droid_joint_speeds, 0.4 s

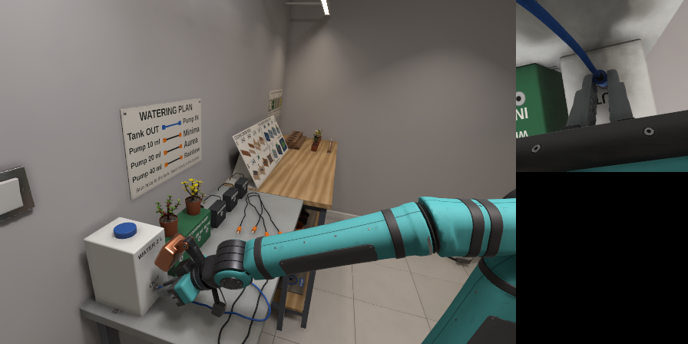R joints 13 -16 130 -22 12 25, 624 -145 902, 76 -25 -59, 31 95 0, 13. Camera 435 368 1420, -4 -93 -35, -100 2 6

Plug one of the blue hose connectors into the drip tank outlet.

[0.01, 0.06, -0.04, 0.00, -0.02, -0.01, 1.00]
